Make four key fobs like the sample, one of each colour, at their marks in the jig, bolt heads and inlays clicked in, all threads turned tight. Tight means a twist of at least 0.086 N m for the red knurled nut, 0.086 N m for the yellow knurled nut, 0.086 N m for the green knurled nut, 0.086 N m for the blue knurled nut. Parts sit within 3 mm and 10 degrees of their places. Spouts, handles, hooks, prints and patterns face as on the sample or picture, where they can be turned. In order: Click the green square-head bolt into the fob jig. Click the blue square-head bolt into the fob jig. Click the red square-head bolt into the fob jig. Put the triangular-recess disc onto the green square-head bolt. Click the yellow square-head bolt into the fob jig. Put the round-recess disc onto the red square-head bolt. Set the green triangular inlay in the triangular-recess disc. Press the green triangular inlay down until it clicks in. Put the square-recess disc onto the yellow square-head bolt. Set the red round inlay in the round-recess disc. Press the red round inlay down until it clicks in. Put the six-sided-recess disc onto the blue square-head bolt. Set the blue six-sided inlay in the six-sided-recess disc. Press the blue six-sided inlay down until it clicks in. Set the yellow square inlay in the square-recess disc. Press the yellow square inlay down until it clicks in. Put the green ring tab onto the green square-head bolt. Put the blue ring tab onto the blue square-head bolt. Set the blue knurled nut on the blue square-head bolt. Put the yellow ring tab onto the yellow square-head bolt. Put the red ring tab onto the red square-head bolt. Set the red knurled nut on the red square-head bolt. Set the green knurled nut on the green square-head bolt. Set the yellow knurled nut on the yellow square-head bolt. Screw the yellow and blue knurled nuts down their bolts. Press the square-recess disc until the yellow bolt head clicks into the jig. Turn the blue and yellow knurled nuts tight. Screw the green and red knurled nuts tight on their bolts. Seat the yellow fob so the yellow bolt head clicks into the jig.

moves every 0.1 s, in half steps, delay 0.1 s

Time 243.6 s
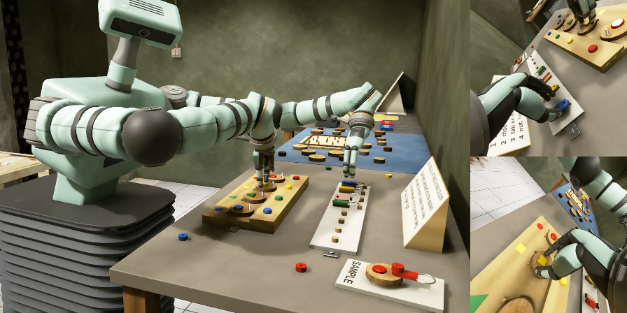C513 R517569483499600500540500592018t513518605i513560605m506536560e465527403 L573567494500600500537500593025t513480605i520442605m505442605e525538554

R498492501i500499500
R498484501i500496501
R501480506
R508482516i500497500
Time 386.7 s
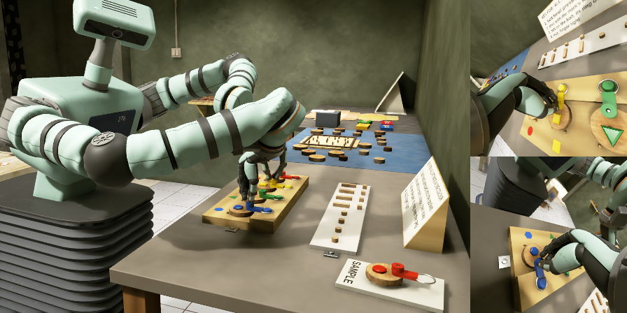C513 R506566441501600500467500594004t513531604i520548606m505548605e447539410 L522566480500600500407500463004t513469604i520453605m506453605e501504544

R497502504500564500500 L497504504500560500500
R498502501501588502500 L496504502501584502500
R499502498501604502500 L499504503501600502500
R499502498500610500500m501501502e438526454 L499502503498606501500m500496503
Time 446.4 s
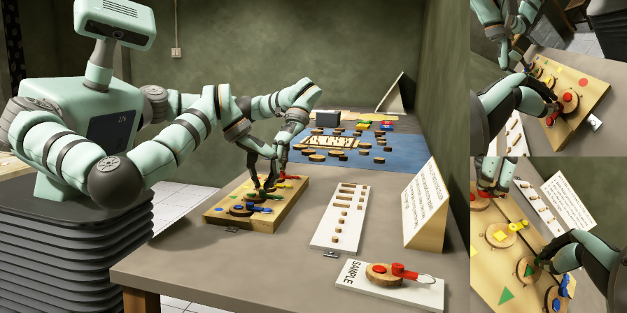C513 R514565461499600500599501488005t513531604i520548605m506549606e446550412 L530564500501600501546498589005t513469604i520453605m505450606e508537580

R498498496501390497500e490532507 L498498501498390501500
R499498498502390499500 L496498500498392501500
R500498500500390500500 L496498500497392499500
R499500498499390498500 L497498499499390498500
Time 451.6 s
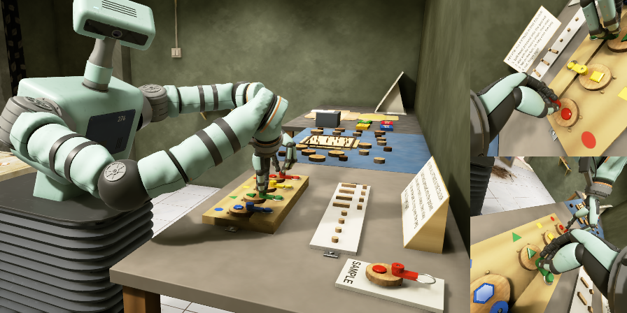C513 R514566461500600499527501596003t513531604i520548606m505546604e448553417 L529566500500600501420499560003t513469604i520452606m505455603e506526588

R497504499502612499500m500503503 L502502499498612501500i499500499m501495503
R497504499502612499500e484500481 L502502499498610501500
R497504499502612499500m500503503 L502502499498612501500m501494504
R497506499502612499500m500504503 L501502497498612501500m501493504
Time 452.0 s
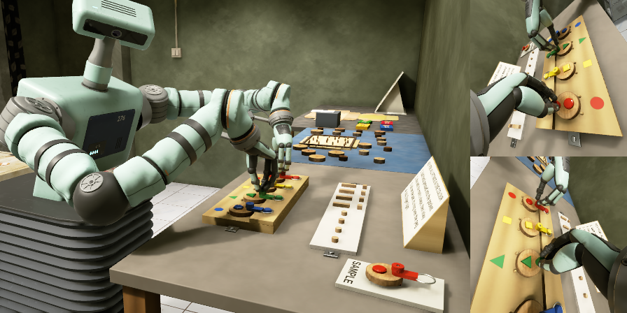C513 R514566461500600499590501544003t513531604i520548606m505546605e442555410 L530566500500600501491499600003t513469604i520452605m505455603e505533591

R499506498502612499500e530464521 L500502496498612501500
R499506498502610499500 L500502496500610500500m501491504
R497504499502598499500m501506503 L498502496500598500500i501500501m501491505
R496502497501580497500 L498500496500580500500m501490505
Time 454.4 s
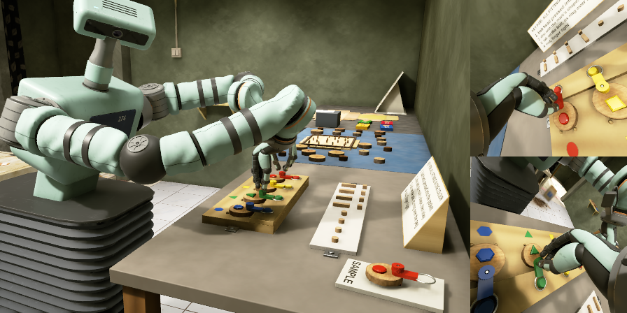C513 R514565460501600500465500594004t513531604i520548606m506548605e457542427 L530565500500600500400500502004t513469604i520452606m505452605e507517576

R498500501 L497498499
R498506501 L498506501
R496512502500506500500 L498512501500506500500
R496508500500532500500e488534488 L497508499500532500500
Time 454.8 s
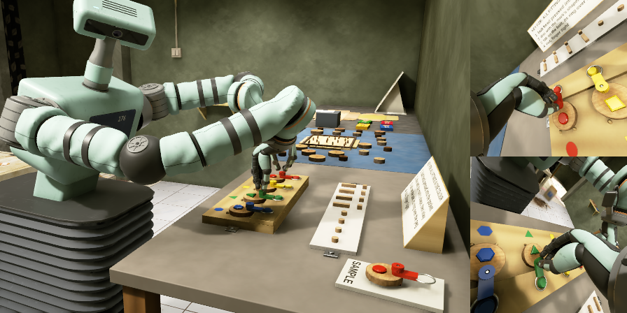C513 R514566460501600500466500594004t513531604i520548606m506548605e457542427 L530565500500600500400500502004t513469604i520452606m505452605e507517575

R496506497498564501500e473552471 L496504500501562502500
R498506496498590501500 L498504501501588502500m500500501
R498506496500604500500m500502502 L498504501500604500500
R496504497502610499500 L500504500498610501500i499501499m500498502
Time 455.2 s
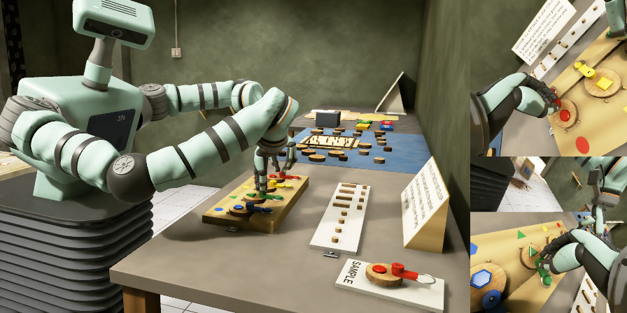C513 R514566461500600499508501600003t513531604i520548606m505546604e451551420 L529566500500600501410499543004t513469604i520452606m505454604e506524585

R496504497502612499500t500499500e458536463 L501502502498612501500m500496503
R496506497503610501500m500502502 L503502501500610500500
R496506497503610501500m500502502 L502502499500610500500m501494504
R497506499500612500500e501488493 L502502499498612501500i500501500m501493504
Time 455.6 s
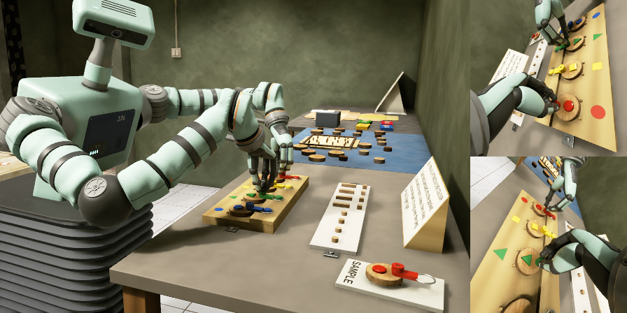C513 R514566461500600499579500562004t513531604i520548606m505547605e442557412 L530566500500600501470499595002t513469604i520452605m505456603e505531592

R497506499500610500500 L501502497498610501500m501492504
R498506501503610501500m500503502 L500502496500610500500m501491504
R497506499502608499500 L498502496501610502500m501490504
R497504499500598500500m501504503 L498502496501598502500m501489504
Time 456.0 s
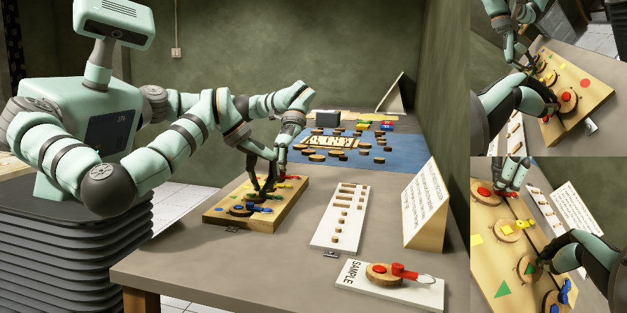C513 R514566461500600500599500483004t513530604i520548606m505546604e446550412 L530566500501600500550500586002t513469604i520453605m505456604e508536580

R497500499500580500500 L498498496500580500500m501489505
R497486499500546500500 L496484497500548500500i500499500m501489505e499492443
R497470499500516500500i500499499m500505503e507452505 L496468497e497510461
R497472499m500502501e502466499 L497474499m499500500e498514477
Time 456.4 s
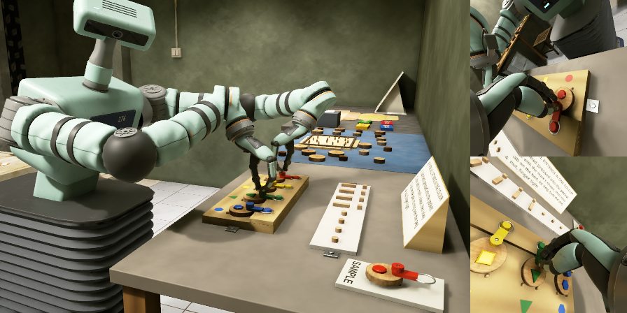C513 R514566461500600500574500433005t513530604i520548606m506548606e453537418 L530565500499600500589501545006t513469604i520453605m506448607e509534564

Rm500499499 Lm499506497e497506486
R496494502i500501500m500498498 L496496500m499507497
Rm500498498
R497500499 L498500501m500502499
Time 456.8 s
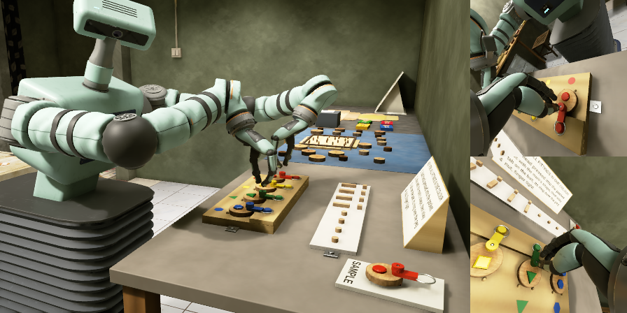C513 R514562461500600500573500432005t513531604i520547605m506549606e453532418 L530562500500600500590500544005t513469604i520452605m505451606e508536562

R498508501i500500501 L498508501
R499514503500496500500 L496516502499494498500
R499508503500468500500 L496510502500468500500
R497502504502436499500 L496502502500438500500
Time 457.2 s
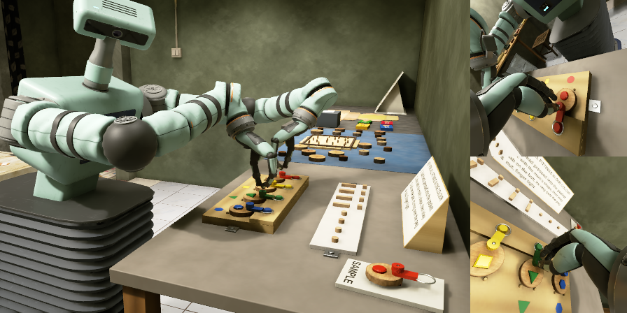C513 R514564461500600500576500436005t513531604i520548606m506548605e452536416 L530564500500600500587500549004t513469604i520452605m505452605e508539565

R496498500502412499500 L496498502500412500500
R495498498500398500500 L496498502500398500500
R496498497499392498500e464562480 L496498502500392500500
R498498496499390498500 L498496501499390498500e487510564
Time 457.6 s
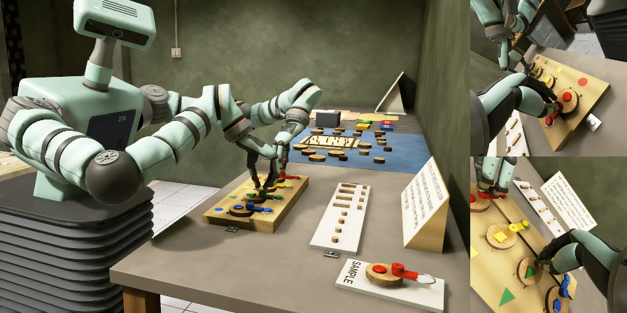C513 R514565461499600500599501488005t513531604i520548606m506548605e445548411 L530565500500600501546499589004t513469604i520452605m505452605e507544578

R499498498499390498500 L498498501499390498500
R499498498500390500500e509518518 L497498499498392501500
R499498498500390500500 L497496499498392501500
R498498501499390498500 L496498500498390501500
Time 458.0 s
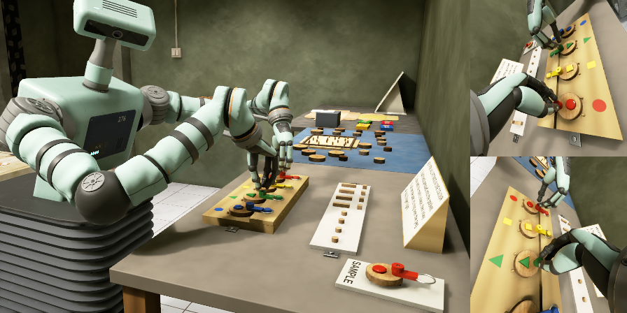C513 R514564461500600500576500565005t513531604i520548606m506548605e443555411 L530565500500600501466499594004t513469604i520452605m505452605e505542590

R498498501499390498500 L497498499499390498500
R498498501500392500500 L499496498499392498500
R498496501500404500500 L497496499500404500500
R498496501499422498500 L498496501500422500500
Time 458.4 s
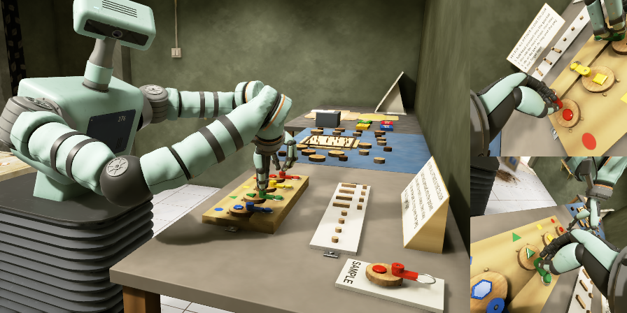C513 R514565461500600500502500600005t513531604i520548606m506548605e452548420 L530565500500600500408500538004t513469604i520452605m505452605e507532583

R498504501499456498500 L498502501500454500500
R496510502497492499500 L497510499500488500500
R496508500498530501500 L497508499500530500500
R497504499500564500500e473550467 L496506500501564502500e494556543
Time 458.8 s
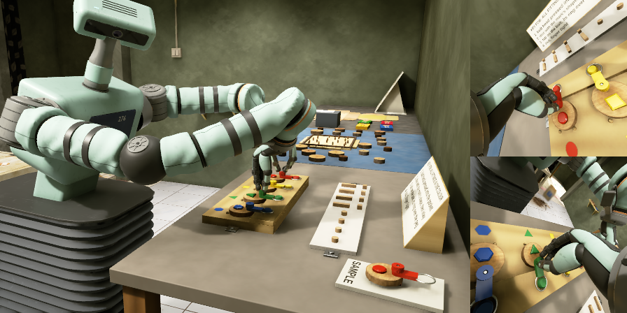C513 R515566461500600500470500595004t513530604i520548606m506547604e456544425 L530566500500600500400500506004t513469604i520453605m505452605e508528578

R496504497500590500500t500501500m500501501 L498506501501588502500
R496504497500606500500 L498506501501604502500
R496504497500612500500m500501502e451544455 L498506501500612500500i501500501
R496502497502612499500t501500500 L498506501500612500500
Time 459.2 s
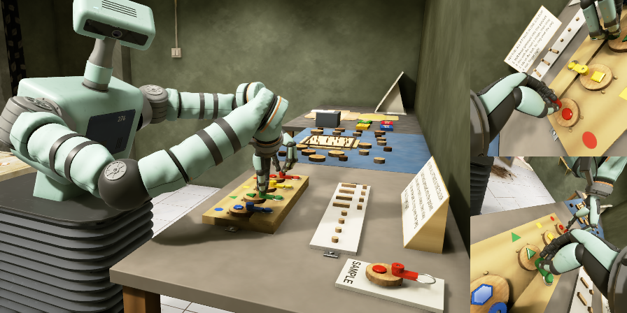C513 R514566461500600499527501596004t512531604i520548606m505547604e448552417 L530566500500600501420499560004t513469604i520452605m505452605e506536587

R496504497502612499500 L500506500500610500500
R497504499502612499500e484500481 L500506500500610500500
R497504499502610499500 L503506501499612503500i501497501e510530451
R498504501502610499500 L502504499499612503500m501500501
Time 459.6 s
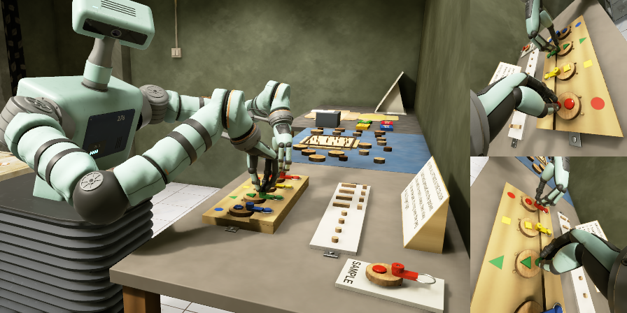C513 R514566461500600499590500544004t513531604i520548606m505548605e442554410 L530566500501600501491499600003t513469604i520455605m505452605e505543588

R498504501502612499500 L500504500500610500500i501495501
R497504504502610499500 L499504498499608498500i501494502
R497502504502596499500m500502502 L499504498498598501500i501494502
R497500504502578499500i500500499m500503503 L499502498500580500500i501493502m500497502
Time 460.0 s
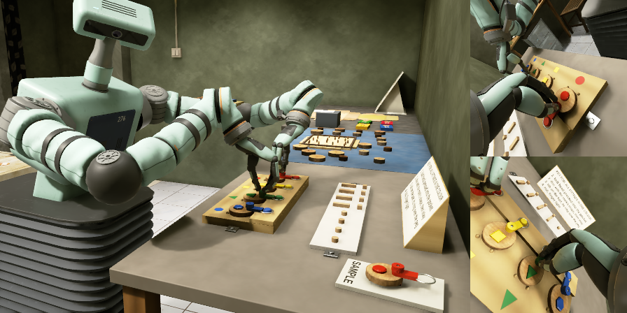C513 R514566461500600499593500463003t513531604i520548606m505546604e448545413 L530566500500600500567499574001t513469604i520455604m506455604e508542572

R498484501502548499500 L499494498499546498500m500496502
R496468502500512500500m500504503e507478510 L499486498500512500500t499500500i500501500m500495503
R496472502499476498500m500501500 L497488499500472500500m500496502
R495486503501448497500m500499498 L494492501499436498500i499503499m500499500
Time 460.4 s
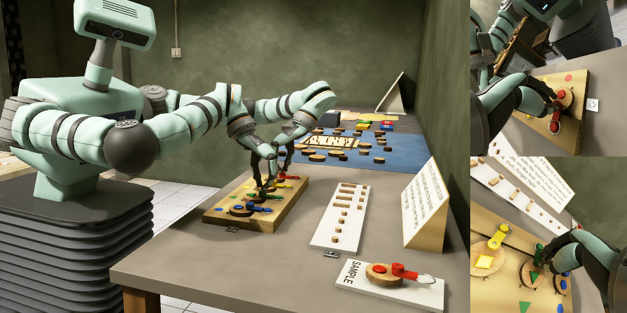C513 R515562461500600500576500435005t513531604i520548605m505549607e452536417 L530565500500600500588500548006t513469604i521450606m506451606e508538565

R496496502502426499500 L495496503500412500500m500501499
R498498501500412500500 L499498503500398500500
R497498499500408500500i500500501 L498498501497390499500
R497498499499408498500e476552492 L498496501497390499500e485506570
